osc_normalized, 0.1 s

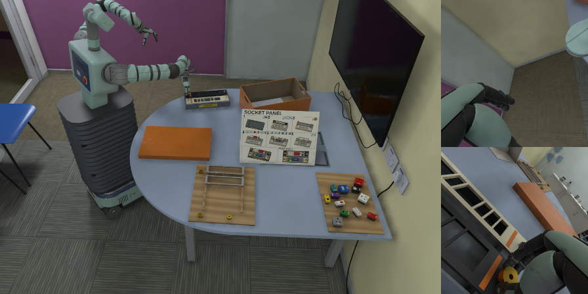R 534 -193 62, 1 0 -100, -53 -85 0, 16, tips 12 22 104, 20 50 106, 5 52 105. L 460 101 333, 0 0 -100, -100 0 0, 81, tips 13 10 103, 18 -89 104, 3 -89 105. Base. Camera -565 -1852 1419, 47 56 -68, 77 -63 2

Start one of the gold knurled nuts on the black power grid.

[-0.001, 0.000, 0.002, -0.001, -0.002, -0.287, 0.97, 0.000, 0.000, 0.000, 0.000, 0.000, 0.000, 0.000, 0.000, 0.000, 0.002, 0.002, -0.001, 0.000, 0.000, 0.000, -1.00, 0.000, 0.000, 0.000, 0.000, 0.000, 0.000, 0.000, 0.000, 0.000, 0.000, 0.000, 0.000]
